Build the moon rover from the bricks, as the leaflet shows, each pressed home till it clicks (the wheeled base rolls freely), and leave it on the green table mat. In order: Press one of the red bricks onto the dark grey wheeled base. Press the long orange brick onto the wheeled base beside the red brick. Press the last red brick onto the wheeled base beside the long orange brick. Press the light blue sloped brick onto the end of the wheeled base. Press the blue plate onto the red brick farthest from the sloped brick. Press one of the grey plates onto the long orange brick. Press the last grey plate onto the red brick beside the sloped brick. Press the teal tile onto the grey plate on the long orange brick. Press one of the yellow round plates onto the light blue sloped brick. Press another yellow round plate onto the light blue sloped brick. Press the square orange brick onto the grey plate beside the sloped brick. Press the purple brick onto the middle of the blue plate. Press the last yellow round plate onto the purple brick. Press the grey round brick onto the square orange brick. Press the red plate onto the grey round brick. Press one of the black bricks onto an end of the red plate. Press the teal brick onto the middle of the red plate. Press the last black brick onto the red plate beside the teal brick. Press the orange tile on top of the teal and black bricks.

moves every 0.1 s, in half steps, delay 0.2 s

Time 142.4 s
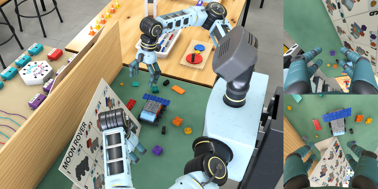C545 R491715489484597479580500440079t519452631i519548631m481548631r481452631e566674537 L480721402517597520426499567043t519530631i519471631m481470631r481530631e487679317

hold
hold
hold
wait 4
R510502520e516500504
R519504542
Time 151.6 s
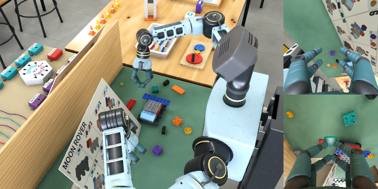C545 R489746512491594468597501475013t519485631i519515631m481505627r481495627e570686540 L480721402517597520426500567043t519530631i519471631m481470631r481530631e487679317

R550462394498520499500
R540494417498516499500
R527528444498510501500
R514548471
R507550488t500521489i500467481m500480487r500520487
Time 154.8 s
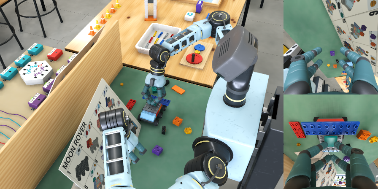C545 R500747486485594469591500459013t519486631i519515631m481506628r481494628e575687541 L480721402517597520426500567043t519530631i519471631m481470631r481530631e487679317

R502508499e496496499
R501510498t500512495i500480491m500491496r500509496e496494499
R501514498t500514494i500477489m500488494r500512494
R499518498t500517493i500474487m500485492r500515492
R500520500499500498500t500519491i500471484m500482489r500518489
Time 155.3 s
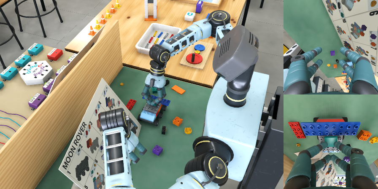C545 R500748486485594469591501459013t519485631i519515631m481506628r481494628e574686541 L480721402517597520426499567043t519530631i519471631m481470631r481530631e487679317

R499520502496500493500t500522490i500468482m500479487r500521487
R499520502495500489500t500524488i500465479m500476484r500523484
hold
hold
R504512501499500502500i500464478
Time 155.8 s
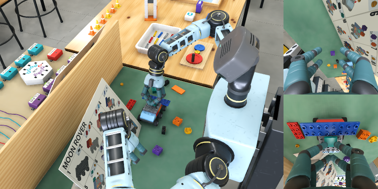C545 R500748486489594468591496458013t518486630i519516631m481505627r481495627e572686540 L480722402517597520426499567043t519530631i519471631m481470631r481530631e487679317

R506506500501500510500
R506504500
hold
hold
hold
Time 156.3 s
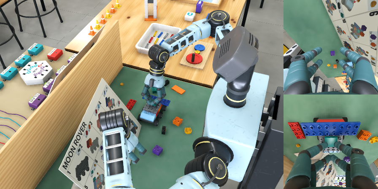C545 R500748486486594469591500458013t518486630i519515631m481505627r481495627e574686540 L480722402517597520426500567043t519530631i519471631m481470631r481530631e487679317

R502500499
R502494501500500500500
R502492501500502500500
R502492499500504500500t500520490i500467481m500480487r500520487
R501496498t500515494i500475488m500488493r500512493
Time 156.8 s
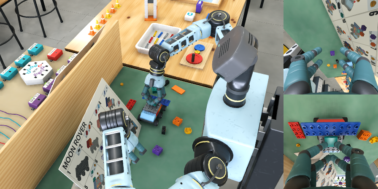C545 R500748486486594469591500459013t518486630i519516631m481505627r481495627e574686541 L480722402517597520426500567043t519530631i519471631m481470631r481530631e487679317

Rt500510496i500482492m500494497r500506497
hold
hold
hold
hold
hold
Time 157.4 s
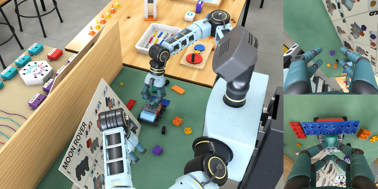C545 R500747486485594469590500457013t518486630i519516631m481506628r481494628e574686540 L480721402517597520426500567043t519530631i519471631m481470631r481530631e487679317

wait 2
R500500500501498498500
R499500498501496498500
R499502498501496498500
hold
R504504499
R504504499
R504506499
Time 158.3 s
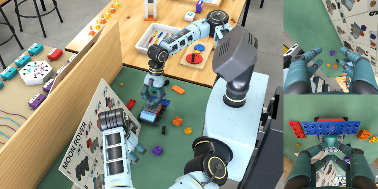C545 R500747486487594470591499459013t518486630i519516631m481506628r481494628e573686540 L480721402517597520426500567043t519530631i519471631m481470631r481530631e487679317

R502508499
R502510499
R501512498t500512496i500480492m500491496r500509496
R501516498t500514494i500476489m500488494r500512494
R501518498t500516493i500473487m500485492r500515492
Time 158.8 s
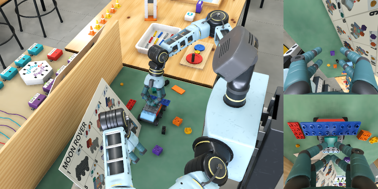C545 R500748486487594470591499459013t518486630i519515631m481506628r481494628e573686540 L480721402517597520426499567043t519530631i519471631m481470631r481530631e487679317

R500516500498500494500t500519491i500470484m500482489r500518489
R501514502495500489500t500521490i500467481m500479487r500521487
Rt500523488i500464478m500476484r500523484
R502512501
R504504499501500504500t501522489
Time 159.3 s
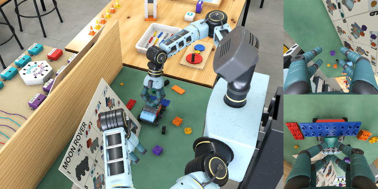C545 R500749486491595469591495459013t518486630i519516631m481505627r481495627e570686540 L480722402517597520426499567043t519530631i519471631m481470631r481530631e487679317

R506498500503500510500
R506496498
hold
hold
R502498499t500518492i500471484m500484490r500516490
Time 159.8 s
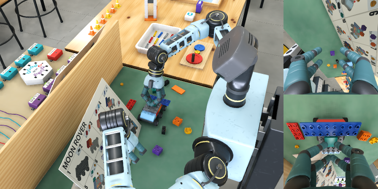C545 R500749486488595470591498459013t519486630i519515631m481505627r481495627e572686540 L480722402517597520426500567043t519530631i519471631m481470631r481530631e487679317

R502498499501500502500t500512496i500480491m500492496r500508496
Rt500510496i500481492m500494497r500506497
hold
hold
hold
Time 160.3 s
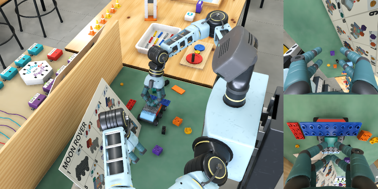C545 R500749486487595470591499459013t519486630i519515631m481506628r481494628e573686540 L480721402517597520426500567043t519530631i519471631m481470631r481530631e487679317

hold
Rt500510496i500483493m500494497r500506497
R502498499t500503498i500492496m500502500r500497500
R502496499t500493500i500504499m500514503r500486503
R502492499t500489501i500511500m500519503r500481503
R502490499t500488501i500513501m500517503r500483503
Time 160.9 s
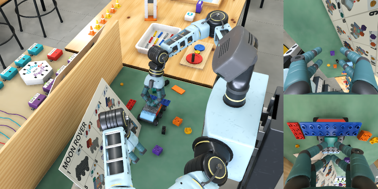C545 R500749486487595470591499459013t519486630i519515631m481507628r481494628e573686540 L480721402517597520426500567043t519530631i519471631m481470631r481530631e487679317

R502486499t500493501i500509501
R502474501t500498500
R499464504500504500500i500501500
R489462518500516500500
R477468534500528500500
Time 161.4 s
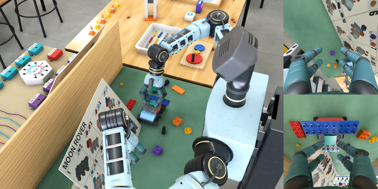C545 R500745486487595470591499459036t519474631i519526631m481525631r481475631e573685540 L480721402517597520426500567043t519530631i519471631m481470631r481530631e487679317

R474482539500532500500
R477496534500530500500
R487502520
R495502510
hold
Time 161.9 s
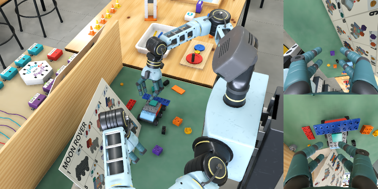C545 R496741492483595472583499444036t519474631i519526631m481526631r481474631e574685540 L480721402517597520426500567043t519530631i519471631m481470631r481530631e487679317

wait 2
Rt500498501i500502501m500502501r500498501
Rt500488503i500512503m500512503r500488503
Rt500477503i500526503m500526503r500474503
Rt500468500i500534500m500534500r500465500
Rt500471497i500530497m500530497r500470497
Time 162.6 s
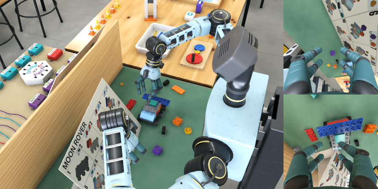C545 R495741493482595473581499441048t519467633i519532633m481532633r481468633e574685540 L480721402517597520426500567043t519530631i519471631m481470631r481530631e487679317

hold
hold
hold
hold
R499484502500504500500t500512500i500488500m500488500r500512500
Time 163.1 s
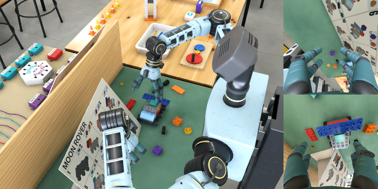C545 R495741493482595473581499441112t519434631i519565632m481564632r481436632e574685540 L480721402517597520426500567043t519530631i519471631m481470631r481530631e487679317

R493474511501510498500i500488500m500488500r500512500e495484497
R476478532507528494500t500511500i500489500m500489500r500511500
R462496555510546491500t500511499i500490499m500490499r500510499
R448514572513558488500t500511498i500490499m500489499r500511499
R443528582513566488500t500511493i500489495m500489495r500511495
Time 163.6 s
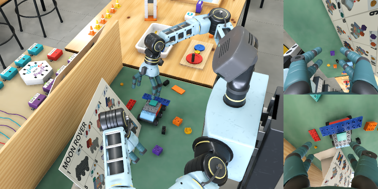C545 R493738496481595476575499434091t519447631i519554632m481554632r481446632e573683540 L480721402517597520426500567043t519530631i519471631m481470631r481530631e487679317

R441532584513568486500t500515485i500488488m500488488r500512488
R444534585512570484500t500516483i500483482m500483482r500517482
R446534587509570483500t500513486i500486484
R446534587508570483500t500509491i500489488m500489488r500511488e428498475
R446534587507570481500t500507496i500491493m500492493r500508493
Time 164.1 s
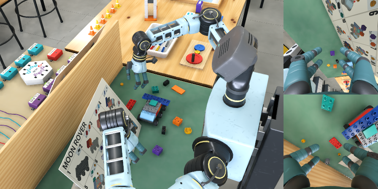C545 R480744514485599492537498407048t519470615i519534619m481533619r481467619e564681538 L480721402517597519426499567043t519530631i519471631m481470631r481530631e487679317

R448536586505568482500t500501499i500497498m500497498r500503498
R454542578504562484500t500506497i500490495m500490495r500510495
R463550565502554487500t500501500i500497499m500498499r500502499
R476554545502536491500t500501500m500498499r500502499
R488556524503520495500
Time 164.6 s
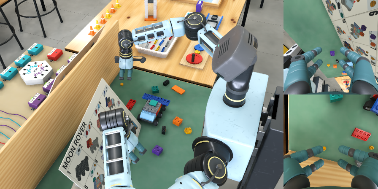C545 R470752531497600499489499401027t519479608i519522609m481522609r481478609e548683532 L480722402517597520426499567043t519530631i519471631m481470631r481530631e487679317

R498550509502508499500
R502542501
hold
R502512499
hold
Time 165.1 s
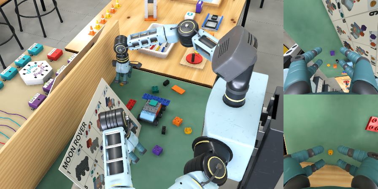C545 R467763536501600500477500403027t519478609i519521609m481521609r481479609e541689528 L480721402517597520426499567043t519530631i519471631m481470631r481530631e487679317

hold
hold
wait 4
R502510499
R504522501
R504528501501500502500
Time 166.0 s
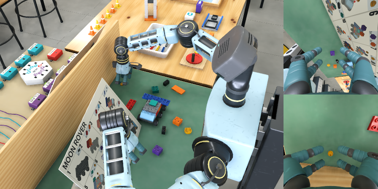C545 R467764536500600500477500403027t519478609i519521609m481521609r481479609e541689528 L480721402517597520426500567043t519530631i519471631m481470631r481530631e487679317

R504528501
R504524499
R502520499
R502512499
hold
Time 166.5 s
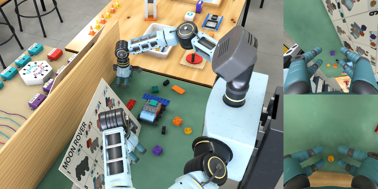C545 R467769536500600500477500403027t519478609i519521609m481521609r481479609e541692528 L480721402517597520426500567043t519530631i519471631m481470631r481530631e487679317

hold
hold
Rt500505500i500495500m500495500r500505500
hold
Rt500505500i500495500m500495500r500505500
Rt500505500i500495500m500495500r500505500
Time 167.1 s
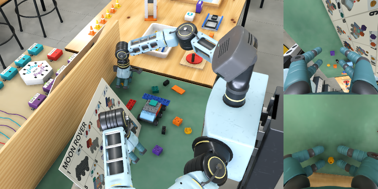C545 R467770536500600500477500403023t519480609i519520609m481520609r481480609e541693528 L480721402517597520426500567043t519530631i519471631m481470631r481530631e487679317

Rt500505500i500495500m500495500r500505500
Rt500505500i500495500m500495500r500505500
Rt500505500i500495500m500495500r500505500
Rt500505500i500495500m500495500r500505500
Rt500505500i500495500m500500501r500501500
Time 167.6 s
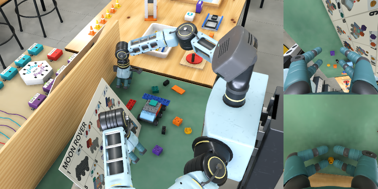C545 R467770536500600500477500403007t519489609i519512609m481512609r481488609e541693528 L480721402517597520426500567043t519530631i519471631m481470631r481530631e487679317

Rt500505500i500495500m500501500r500499500
Rt500502500i500497500m500499499r500501499
Rt500500499i500499498m500496498r500503498
Ri500499498
Rt500501498i500498498r500504498
Rt500502499i500497499m500495498r500505498
Rt500504498i500495497m500493496r500508496
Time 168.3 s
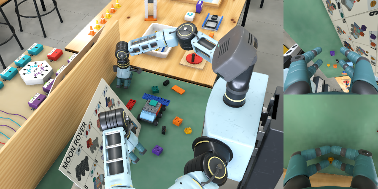C545 R467770536500600500477500403000t519494608i519507608m481511609r481489609e541693528 L480721402517597520426500567043t519530631i519471631m481470631r481530631e487679317

Rt500501499i500499499m500496498r500504498
R507498496t500501500i500499499
R515494494r500504498
R528492488
R543492483t500501499
R548496480
R544504481
R530506487
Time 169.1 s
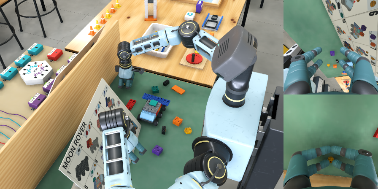C545 R472769534499600500477500403000t519494609i519507608m481511610r481489610e547690532 L480722402517597520426500567043t519530631i519471631m481470631r481530631e487679317

R517506493
hold
R504502499
hold
hold
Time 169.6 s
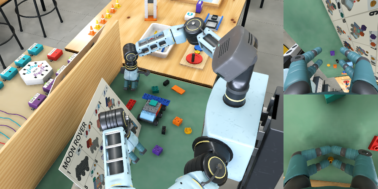C545 R476770532499600500477500403000t519494608i519507608m481511610r481489610e549690533 L480722402517597520426500567043t519530631i519471631m481470631r481530631e487679317

R502500499m500496498
R502500499500500500500t500496500i500503500m500500499r500500499
R502498499t500490501i500510501m500507500r500493500
R502494499t500489500i500514500m500511499r500489499
R498472501501500504500t500488501m500511500
R492448502503500512500t500492500i500508500m500507500
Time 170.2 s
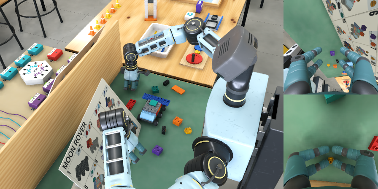C545 R476770532499600500477500403012t519486609i519514609m481516609r481484609e549690533 L480722402517597520426500567043t519530631i519471631m481470631r481530631e487679317

R469430507508500535500m500503500r500497500e533468513
R447430511512500555500
R447464511512498555500
R462500507507498539500
R482518503504498522500
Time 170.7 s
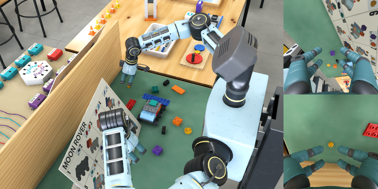C545 R469759534476597506477500403028t519478609i519522609m481522609r481478609e556685536 L480721402517597520426500567043t519530631i519471631m481470631r481530631e487679317

hold
hold
R502500499
hold
hold
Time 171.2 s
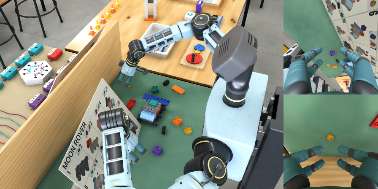C545 R466761534467594508478500402028t519478609i519522609m481522609r481478609e558687537 L480722402517597520426500567043t519530631i519471631m481470631r481530631e487679317

hold
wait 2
R504514499
R506530498
R506540498
R504536499
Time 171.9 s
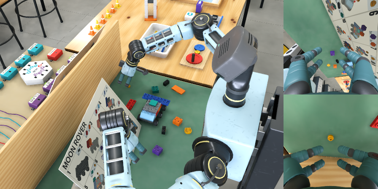C545 R466763535467594508478500403028t519478609i519522609m481522609r481478609e557687537 L480721402517597520426500567043t519530631i519471631m481470631r481530631e487679317

R504524499
hold
hold
hold
Rt500505500i500495500m500495500r500505500
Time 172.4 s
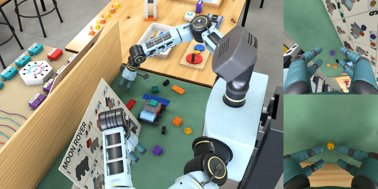C545 R467768534467594508478500403028t519478609i519522609m481522609r481478609e557689537 L480721402517597520426500567043t519530631i519471631m481470631r481530631e487679317

hold
Rt500505500i500495500m500495500r500505500
Rt500505500i500495500m500495500r500505500
Rt500505500i500495500m500495500r500505500
Rt500505500i500495500m500495500r500505500
Rt500505500i500495500m500495500r500505500
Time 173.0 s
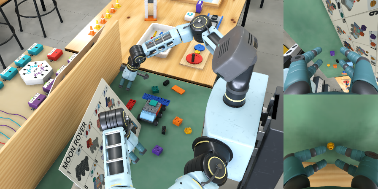C545 R467768534467594508478500403017t519484609i519517609m481517609r481483609e557689537 L480721402517597520426500567043t519530631i519471631m481470631r481530631e487679317

Rt500505500i500495500m500495500r500505500
Rt500505500i500495500m500495500r500505500
Rt500500499i500499500m500495500r500505500
Rt500500499i500500499m500495500r500505500
Rt500502498i500497498m500499499r500500499
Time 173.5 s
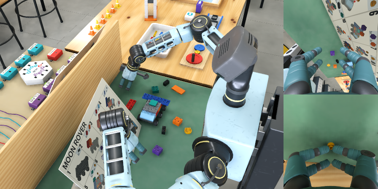C545 R467768534467594508478500403005t519490610i519511610m481509609r481491609e557689537 L480721402517597520426499567043t519530631i519471631m481470631r481530631e487679317

Rt500504498i500495497m500498497r500502498
Rt500505497i500493496m500496496r500504496
hold
hold
R502476499
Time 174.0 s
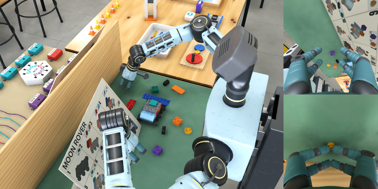C545 R467768534467594507478500403005t519490609i519511610m481506608r481494608e557689537 L480721402517597520426500567043t519530631i519471631m481470631r481530631e487679317

R501452498
R503424495
R507412488500494500500
R518416461500478500500
R533430428500458500500e533474507
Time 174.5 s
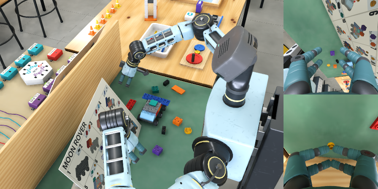C545 R467760534466594508478500402005t519490609i519511610m481506608r481494608e558687537 L480722402517597520426500567043t519530631i519471631m481470631r481530631e487679317

R547452397500438500500e536484508
R557470377499426498500e533488507
R564484364499420498500
R567488361499418498500
R569490361499416498500
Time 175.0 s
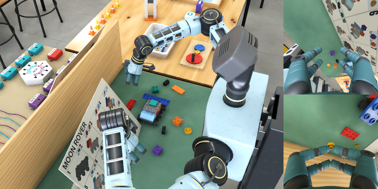C545 R476748514466594494519501402005t519490609i519511610m481506608r481494608e567682539 L480722402517597520426500567043t519530631i519471631m481470631r481530631e487679317

R570488363499416498500
R572488362498416499500
R573490366498418499500e479492494
R571500373498422499500e471492492
R567512387498430499500
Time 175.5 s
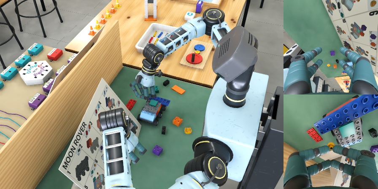C545 R488746488474594479566501425005t519490609i519511610m481506608r481494608e568682539 L480721402517597520426500567043t519530631i519471631m481470631r481530631e487679317

R548528421498450499500
R529536456498472499500
R511530482498488499500t500504498i500492495r500503498
hold
hold
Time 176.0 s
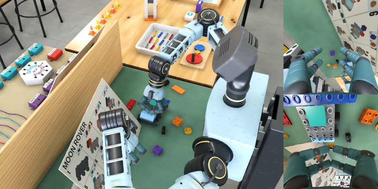C545 R499750470485594470590501456005t519490609i519511610m481506608r481494608e562682538 L480722402517597520426500567043t519530631i519471631m481470631r481530631e487679317

hold
hold
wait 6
R502502501
R502504501
R502510501
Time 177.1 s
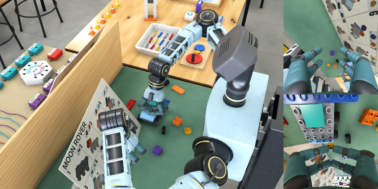C545 R499751469485594469590500457005t519490610i519511610m481506608r481494608e561683537 L480721402517597520426500567043t519530631i519471631m481470631r481530631e487679317

R502514501
R502514501
hold
R502506499
R502504499
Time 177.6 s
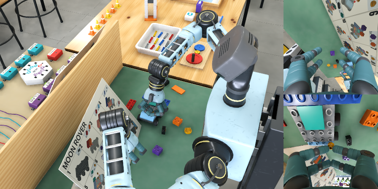C545 R499754470485594469590500457005t519490610i519511610m481506608r481494608e561684538 L480722402517597520426500567043t519530631i519471631m481470631r481530631e487679317

R502504499
R502504499
hold
hold
hold
